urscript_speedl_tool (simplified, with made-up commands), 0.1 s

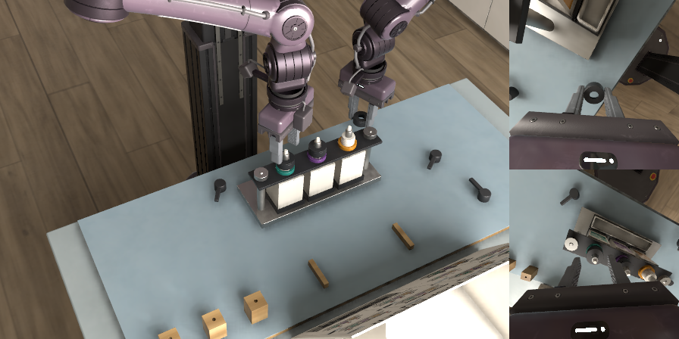R 51 904 866, 0 100 1, 57 -1 82, 47. L 229 1027 1075, 0 100 0, -76 0 64, 34. Base. Camera 1933, 0 74 67, 100 1 0

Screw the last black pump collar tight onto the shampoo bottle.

right: speedl(in_tool([0.100, -0.012, 0.008, -0.06, 0.01, -1.32]), a=5)
right: rq_move(146)
left: speedl(in_tool([0.135, -0.030, -0.165, -0.01, 0.02, -1.12]), a=5)
left: rq_move(203)
set_base([0.000, 0.000, 0.00])
